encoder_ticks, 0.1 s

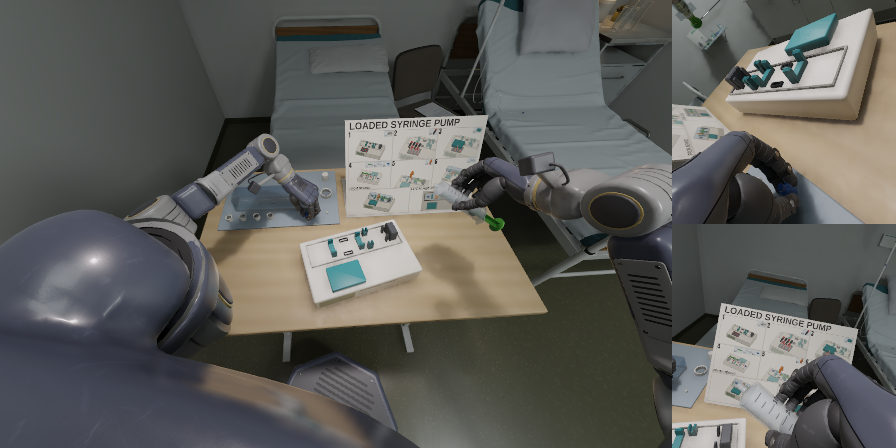R joints 41 64 -60 107 64 -73 42, 502 -46 1138, -2 48 -88, 95 30 14, 25, tips 15 25 124, 21 65 125, 4 65 125, -13 64 122, -28 62 109. L joints 63 63 -82 62 99 -84 -92, 479 329 895, 0 0 -100, -6 100 0, 4, tips 16 -38 124, 24 -58 125, 7 -58 125, -10 -40 60, -21 -40 54. Torso joints 644. Base. Head 26 54. Camera 100 33 1495, 52 26 -81, 44 -90 0
2515,2780,1367,3269,2774,1221,2529,25,15,25,124,21,65,125,4,65,125,-13,64,122,-28,62,109,2760,2762,1119,2755,3179,1093,1001,4,16,-38,124,24,-58,125,7,-58,125,-10,-40,60,-21,-40,54,644,0,0,2048,2347,2663

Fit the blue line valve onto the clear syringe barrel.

2515,2780,1367,3269,2774,1220,2529,10,16,53,114,20,51,121,4,58,123,-12,60,120,-28,62,109,2765,2775,1130,2774,3183,1077,1022,0,17,-54,118,22,-49,122,6,-49,121,-10,-41,58,-21,-40,53,644,0,0,2048,2346,2663
